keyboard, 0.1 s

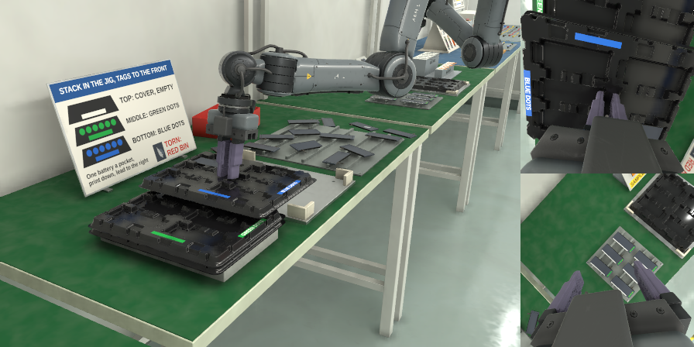R 522 254 2074, -16 88 45, 93 -2 37, 94. L -63 395 1048, -10 98 -16, -86 0 51, 15. Base. Camera 481, 0 36 93, 100 -1 0

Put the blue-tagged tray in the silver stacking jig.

L> d12 w21 x4
